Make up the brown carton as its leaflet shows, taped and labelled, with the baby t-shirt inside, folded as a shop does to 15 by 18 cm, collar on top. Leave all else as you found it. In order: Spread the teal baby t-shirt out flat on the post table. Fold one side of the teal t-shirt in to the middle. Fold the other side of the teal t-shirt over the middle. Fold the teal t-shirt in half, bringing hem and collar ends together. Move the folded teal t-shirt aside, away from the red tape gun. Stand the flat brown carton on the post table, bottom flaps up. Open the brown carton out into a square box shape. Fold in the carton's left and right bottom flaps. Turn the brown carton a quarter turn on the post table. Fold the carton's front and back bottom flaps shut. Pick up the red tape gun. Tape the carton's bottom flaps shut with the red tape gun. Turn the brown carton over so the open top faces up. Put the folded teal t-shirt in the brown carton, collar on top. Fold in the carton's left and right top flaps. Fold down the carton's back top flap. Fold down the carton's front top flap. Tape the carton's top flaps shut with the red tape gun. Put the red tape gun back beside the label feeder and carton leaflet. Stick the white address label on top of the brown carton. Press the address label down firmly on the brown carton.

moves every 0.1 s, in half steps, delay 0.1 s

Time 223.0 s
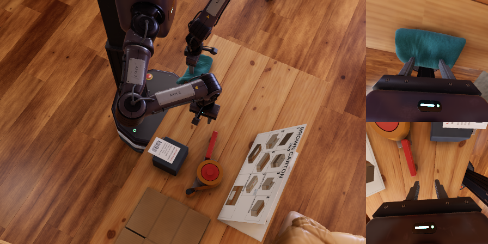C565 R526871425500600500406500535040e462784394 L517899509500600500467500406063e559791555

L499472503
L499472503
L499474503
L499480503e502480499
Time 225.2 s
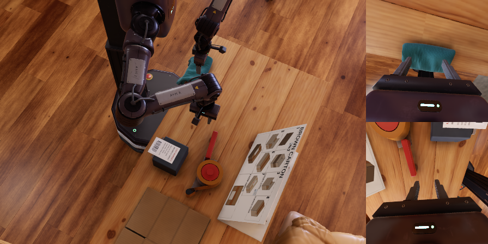C565 R526871425500600500406500535040e462784394 L527893506500600500467500406080e560784558

L499516503
L499520503
L498524501
L498524501
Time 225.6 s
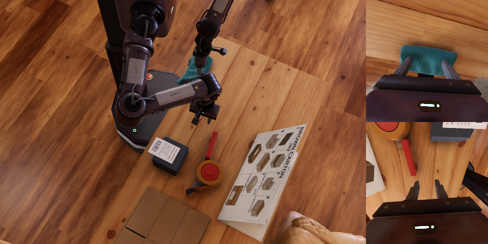C565 R526871425500600500406500535040e462784394 L527897506500600500467500406080e560787557

L499522503
L499518503
L499512503
L499508503
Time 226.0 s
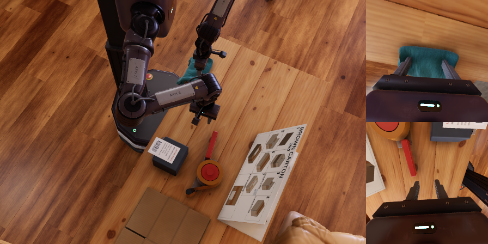C565 R526871425500600500406500535040e462784394 L527902505500600500467500406080e560790557

hold
L498502501
hold
hold
hold
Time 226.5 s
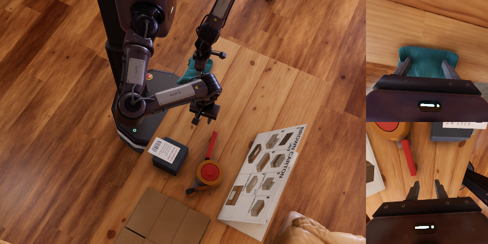C565 R526871425500600500406500535040e462784394 L527903505500600500467500406080e559791556

hold
hold
hold
hold
L499502503
hold
hold
hold
L499502503
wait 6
L503502501
L506502500
L509500501
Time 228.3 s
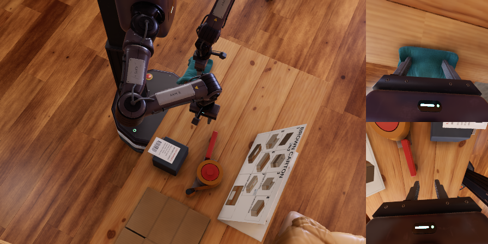C565 R525871425500600500406500535040e462784394 L527903505500600500467500406080e560791557

L513500500
L515502499
L516502499
L518500498
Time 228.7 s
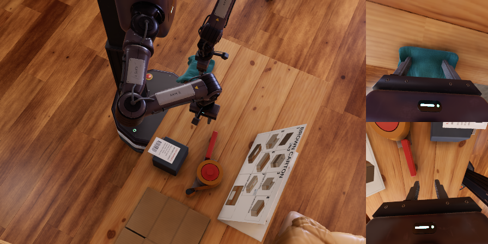C565 R526871425500600500406500535040e462784394 L530903505500600500467500406080e560790557

L522500497
L522502497
L525502498
L527502497
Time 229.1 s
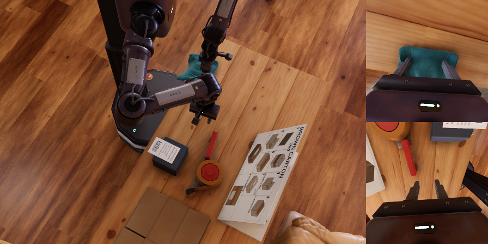C565 R526871425500600500406500535040e462784394 L535903504500600500467500406080e560790558

L527500497
L528500496
L528502496
L528502496
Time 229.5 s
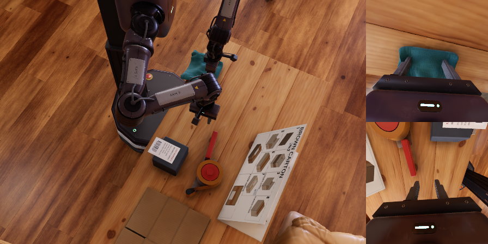C565 R526871425500600500406500535040e462784394 L540903502500600500467500406080e560789559

L529500498
L531500498
L530502496
L528502496
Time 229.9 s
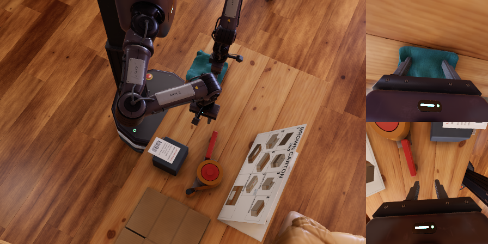C565 R526871425500600500406500535040e462784394 L547903501500600500467500406080e560788559

L527500497
L527500497
L527502497
L528502496
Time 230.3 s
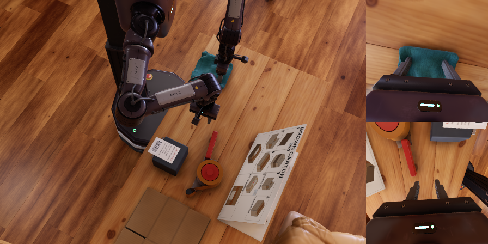C565 R526871425500600500406500535040e462784394 L552903500500600500467500406080e560788559

L524500496
L524500496
L523502498
L521502499
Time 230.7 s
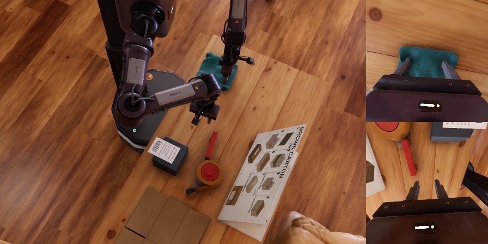C565 R526871425500600500406500535040e462784394 L557903499500600500467500406080e560788558

L519500500
L516500499
L515502499
L513502500
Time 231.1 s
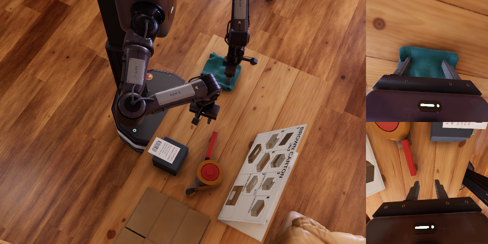C565 R526871425500600500406500535040e462784394 L561903498500600500467500406080e560788558

L511500500
L509500501
L504502501
L503502501
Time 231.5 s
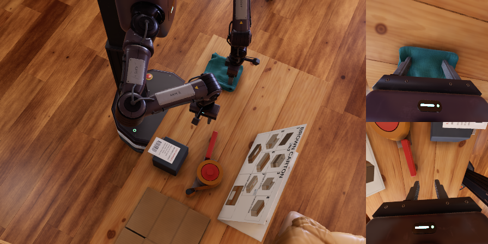C565 R526871425500600500406500535040e462784394 L563903498500600500467500406080e560788557

hold
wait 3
L503502503
L507502502499500498500
L510500503
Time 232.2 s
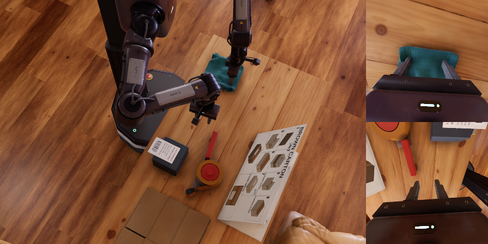C565 R525871425500600500406500535040e462784394 L564903498500600500467500406080e560788557

L514500504499500496500
L520502502
L524502502499498496500
L526500502499498496500
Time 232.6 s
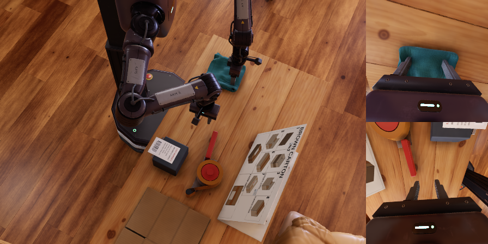C565 R525871425500600500406500535040e462784394 L567903498502600499467500406080e560788558

L529500503498498494500
L532500501
L535500503498500494500
L537500502498498494500
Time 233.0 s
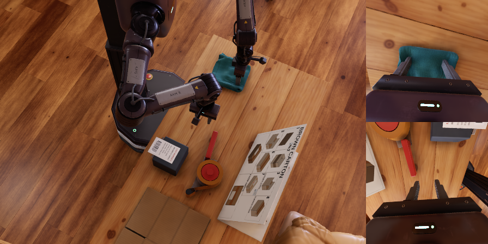C565 R526871425500600500406500535040e462784394 L574903497505600498468499405080e560788558

L537500502498498494500
L539500501498498494500
L539498501497498492500
L539498501497500492500
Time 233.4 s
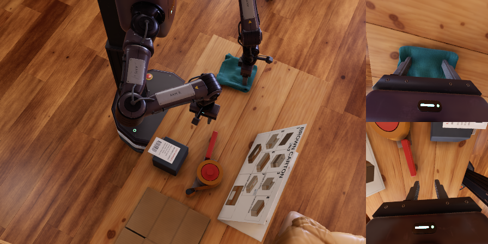C565 R526871425500600500406500535040e462784394 L582903497509600497470499405080e560788558

L541498503498498494500
L540498501498498494500
L539498501497498492500
L539496501495498493500
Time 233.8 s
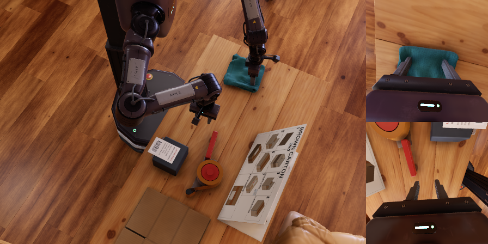C565 R526871425500600500406500535040e462784394 L591902497513599495471499404080e560789557

L539496501496498495500
L537496502498500494500
L535496503498500494500
L532496501498498494500
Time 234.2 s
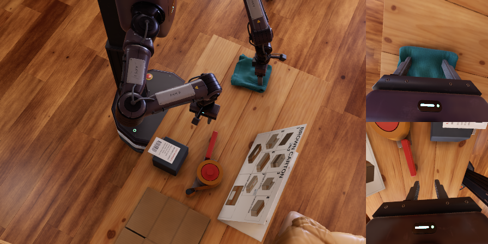C565 R526871425500600500406500535040e462784394 L600902497517598494471499404080e560790557

L528496501498498494500
L526496502
L524496502499498496500
L522498503499498496500
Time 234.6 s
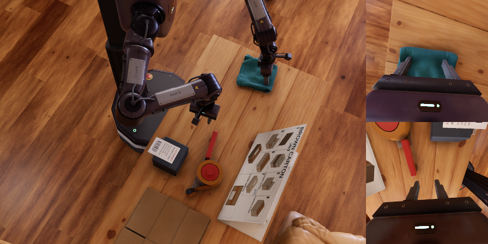C565 R526871425500600500406500535040e462784394 L606901497520598493472499404080e559791555

L518500502499500496500
L515500501499500496500
L511500502
L508498504
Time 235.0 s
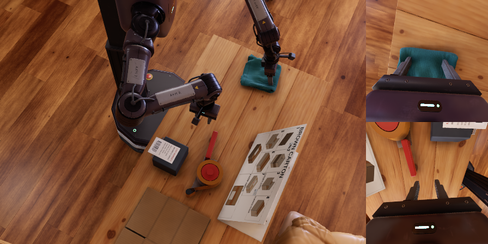C565 R526871425500600500406500535040e462784394 L610902497523597492473499404080e558792554

hold
hold
hold
L497490503
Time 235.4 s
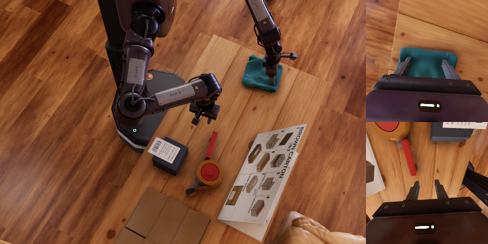C565 R526871425500600500406500535040e462784394 L611902497523597492473499404080e558793554

L497482503
L497474503e503496514
L493466505
L494462506
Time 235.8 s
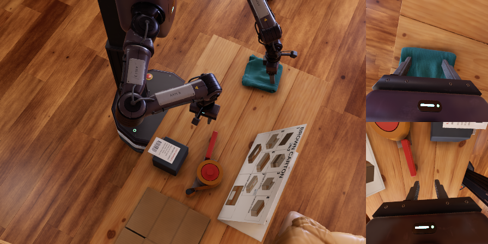C565 R526871425500600500406500535040e462784394 L611896497523597492473498404080e560790557

L492460507
L487460506498496501500
L482458510499490503500
L474458511500486506500
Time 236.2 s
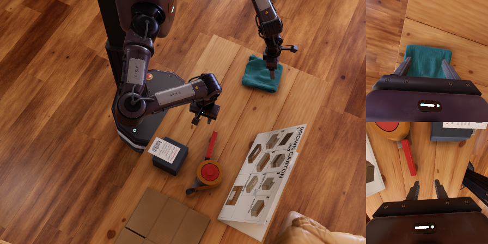C565 R526871425500600500406500535040e462784394 L608888498523597492476498403080e562784562

L467454516501480508500
L460452518500474511500
L455452518500470513500
L453452518501468515500e501472515
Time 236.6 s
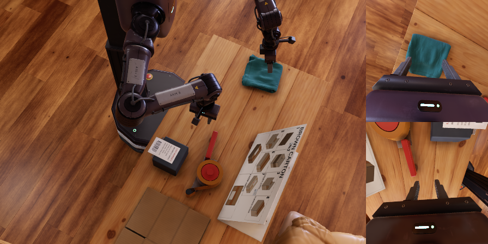C565 R526871425500600500406500535040e462784394 L601878501516599496495497400080e563778567

L452452519501468515500e500472513
L452454519501468515500e501480515
L453460518501468515500e500484513
L461466516500472513500e499482509
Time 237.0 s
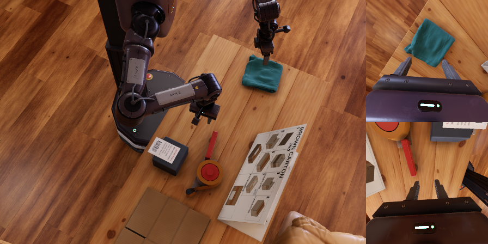C565 R526871425500600500406500535040e462783394 L590868505506600499520498402080e563773572

L467472514500478511500e498478505
L476478510500484506500e497478503
L484486508501490504500e497484499
L491494505e499494496
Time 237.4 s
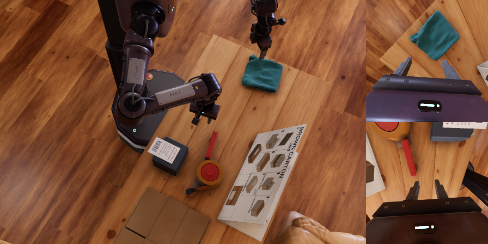C565 R526871425500600500406500535040e462784394 L585863507501600499533499406080e562768574

L494498502e499500492
hold
L499498503498500501500
hold
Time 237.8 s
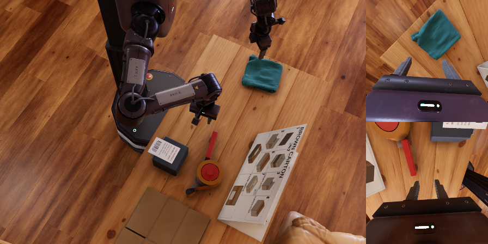C565 R526871425500600500406500535040e462784394 L585863507501600499533499406080e562768574

hold
hold
hold
B499498499
B495492494
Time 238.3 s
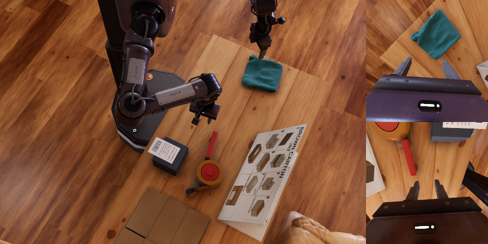C565 R526871425500600500406500535040e462784394 L585863507500600499533499406080e562768574

B488482487
B482473481
B477465476
B472458471
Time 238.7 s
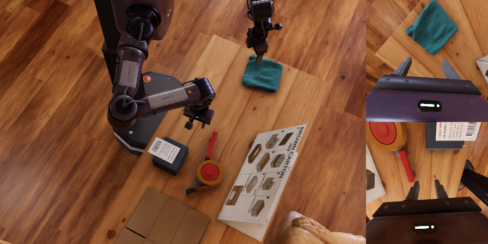C565 R517871418499600500408499538040e451783388 L579863498500600499530499405080e558768565

B468453467
B466450464
B464448462
B463446461
